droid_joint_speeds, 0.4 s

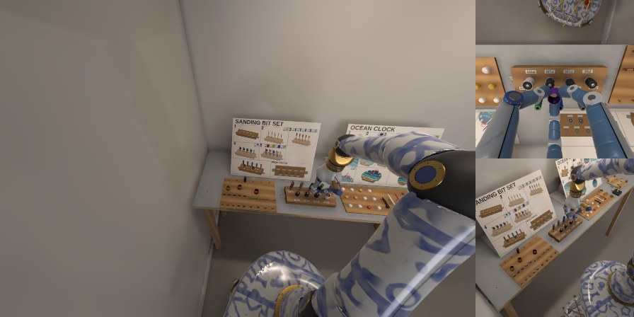R joints 22 25 24 106 -12 53 -68, 499 -13 949, -1 1 -100, 24 97 0, 17, tips 0 -17 146, 13 8 147, -16 9 146. Torso joints 516. Base. Camera 15 180 1541, 64 25 -72, 36 -93 0

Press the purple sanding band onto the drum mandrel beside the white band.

[0.02, 0.07, -0.03, 0.00, -0.03, -0.06, -0.03, 0.98, 0.000, 0.000, 0.000, 0.000, 0.000, 0.000, 0.000, 0.000, 0.000, 0.000, 0.000, 0.000, 0.000]
